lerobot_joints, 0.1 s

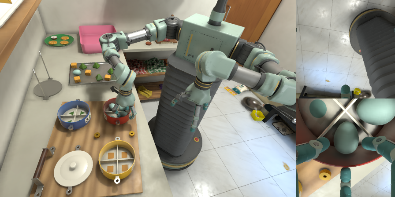R joints 77 38 -86 101 -135 107 63, 493 -184 67, -1 0 -100, -83 56 1, 56, tips 0 -35 147, 30 18 147, -32 19 147. L joints 101 32 -88 112 -116 114 -47, 438 114 237, 0 0 -100, 0 -100 0, 142, tips 0 82 147, 71 -41 147, -71 -41 147. Torso joints 365. Base. Camera 940 176 732, -64 -34 -69, -55 83 10
{"right_j1.pos": 76.9, "right_j2.pos": 38.0, "right_j3.pos": -86.1, "right_j4.pos": 101.4, "right_j5.pos": -134.9, "right_j6.pos": 106.8, "right_j7.pos": 63.3, "right_grip.pos": 39, "right_thumb_x.pos": 0.0, "right_thumb_y.pos": -35.1, "right_thumb_z.pos": 146.6, "right_index_x.pos": 30.5, "right_index_y.pos": 17.6, "right_index_z.pos": 147.3, "right_middle_x.pos": -32.2, "right_middle_y.pos": 18.7, "right_middle_z.pos": 146.8, "left_j1.pos": 101.1, "left_j2.pos": 31.7, "left_j3.pos": -88.2, "left_j4.pos": 112.2, "left_j5.pos": -116.4, "left_j6.pos": 114.5, "left_j7.pos": -46.9, "left_grip.pos": 100, "left_thumb_x.pos": 0.0, "left_thumb_y.pos": 82.0, "left_thumb_z.pos": 146.6, "left_index_x.pos": 71.1, "left_index_y.pos": -41.0, "left_index_z.pos": 146.5, "left_middle_x.pos": -71.1, "left_middle_y.pos": -41.0, "left_middle_z.pos": 146.5, "t1.pos": 365.3, "forward.pos": 0.0, "left.pos": 0.0, "turn_left.pos": 0.0}

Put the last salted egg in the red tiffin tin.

{"right_j1.pos": 80.8, "right_j2.pos": 40.8, "right_j3.pos": -85.5, "right_j4.pos": 104.6, "right_j5.pos": -132.5, "right_j6.pos": 110.1, "right_j7.pos": 61.8, "right_grip.pos": 40, "right_thumb_x.pos": 0.0, "right_thumb_y.pos": -34.7, "right_thumb_z.pos": 147.0, "right_index_x.pos": 30.7, "right_index_y.pos": 17.6, "right_index_z.pos": 146.8, "right_middle_x.pos": -32.2, "right_middle_y.pos": 18.8, "right_middle_z.pos": 146.8, "left_j1.pos": 101.1, "left_j2.pos": 31.7, "left_j3.pos": -88.2, "left_j4.pos": 112.3, "left_j5.pos": -116.4, "left_j6.pos": 114.5, "left_j7.pos": -46.8, "left_grip.pos": 100, "left_thumb_x.pos": 0.0, "left_thumb_y.pos": 82.0, "left_thumb_z.pos": 146.6, "left_index_x.pos": 71.1, "left_index_y.pos": -41.0, "left_index_z.pos": 146.5, "left_middle_x.pos": -71.1, "left_middle_y.pos": -41.0, "left_middle_z.pos": 146.5, "t1.pos": 365.3, "forward.pos": 0.0, "left.pos": 0.1, "turn_left.pos": 0.0}
